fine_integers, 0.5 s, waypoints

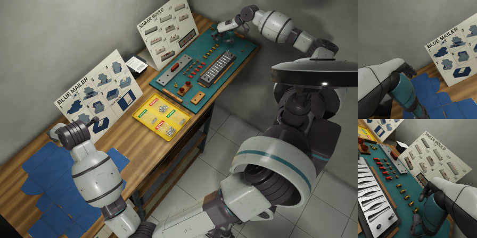R 541 -701 87, 4 -4 -100, 94 34 2, 26, tips 24 24 134, 25 88 135, 9 55 93. L 728 371 264, 0 0 -100, -100 0 0, 119, tips 21 13 152, 30 -130 154, 6 -130 154. Base. Camera 91 633 1342, 26 -47 -84, -86 -52 3
54122,-70097,8732,17735,25317,-122,2637,2397,2446,13399,2497,8766,13527,860,5481,9321,72831,37116,26424,-22214,22210,9,11900,2135,1347,15195,2995,-12957,15361,582,-13008,15449,0,0,0

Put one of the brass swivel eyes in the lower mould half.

57299,-71463,5529,23160,21195,33,1768,2380,3163,13301,2517,8366,13465,861,5421,9300,72835,37095,26412,-22213,22220,-8,11900,2134,1347,15195,2996,-12955,15362,582,-13005,15450,-16,-18,0
